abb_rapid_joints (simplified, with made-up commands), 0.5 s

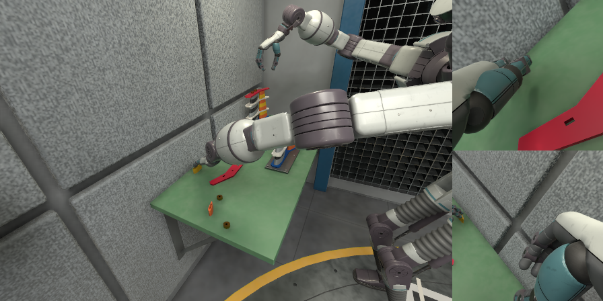R joints 128 68 -77 106 84 -80 29, 712 -358 1266, 0 0 -100, 98 18 0, 30, tips 21 33 153, 33 83 155, 9 83 154. L joints 116 23 -124 66 99 -23 9, 931 79 815, 1 0 -100, -83 56 -1, 35, tips 72 -128 92, 37 -177 119, 6 -190 125. Torso joints 457. Base. Camera 579 820 1422, 29 -82 -49, -95 -29 -8
T_ROB_R: MoveAbsJ [128.1,67.7,-77.0,106.1,83.6,-79.9,29.0], v10, fine, tool0;
T_ROB_R: g_MoveTo 29.9;
T_ROB_R: Set_thumb [21.3,32.7,153.3];
T_ROB_R: Set_index [33.4,82.9,154.6];
T_ROB_R: Set_middle [8.9,83.1,154.0];
T_ROB_L: MoveAbsJ [116.5,23.3,-124.0,66.0,99.4,-22.5,9.3], v10, fine, tool0;
T_ROB_L: g_MoveTo 35.3;
T_ROB_L: Set_thumb [72.0,-127.8,91.9];
T_ROB_L: Set_index [37.2,-177.0,119.1];
T_ROB_L: Set_middle [6.4,-189.9,125.1];
Set_torso [457.1];
Set_base [0.0,0.0,0.0];

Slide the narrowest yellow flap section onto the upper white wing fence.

T_ROB_R: g_MoveTo 29.8;
T_ROB_R: Set_thumb [21.4,32.6,153.3];
T_ROB_R: Set_index [33.4,82.8,154.5];
T_ROB_R: Set_middle [8.9,83.0,154.0];
T_ROB_L: MoveAbsJ [116.8,24.0,-124.4,67.3,99.1,-23.2,9.8], v20, fine, tool0;
T_ROB_L: g_MoveTo 34.6;
T_ROB_L: Set_thumb [71.8,-127.8,91.9];
T_ROB_L: Set_index [37.1,-177.2,119.8];
T_ROB_L: Set_middle [6.4,-187.9,128.0];
